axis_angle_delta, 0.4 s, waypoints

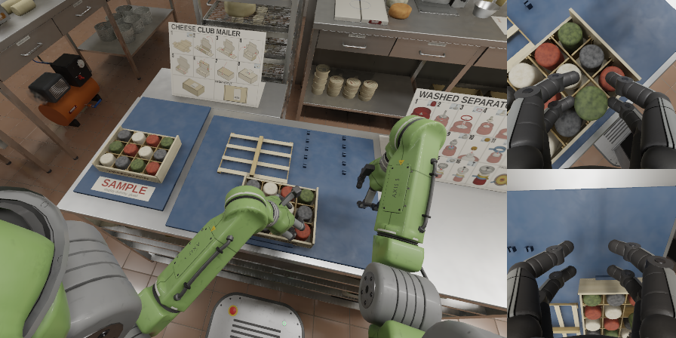R 481 -242 128, 0 0 -100, -100 0 0, 41, tips 19 -29 146, 18 29 147, -18 29 147, -18 -29 147. L 372 -31 116, 38 -39 -84, -71 -71 0, 30, tips 19 24 146, 18 -22 146, -18 -30 147, -18 30 147. Base. Head 12 56. Camera 101 14 737, 55 12 -83, 21 -98 0

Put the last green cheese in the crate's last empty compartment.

right position: 0.0 0.0 0.0; rotation: 0.51 0.86 -0.02 0.1; gripper: 4.1; thumb: 0.0 0.0 0.0; index: 0.0 0.0 0.0; middle: 0.0 0.0 0.0; ring: 0.0 0.0 0.0
left position: 0.0 0.0 -3.5; rotation: 0.09 0.09 -0.99 0.5; gripper: 2.4; thumb: 0.0 -0.2 -0.1; index: 0.0 0.4 -0.1; middle: 0.0 0.9 -0.2; ring: 0.0 -0.9 -0.2
base: 0.0 0.0 0.0
head: 0.1 0.0
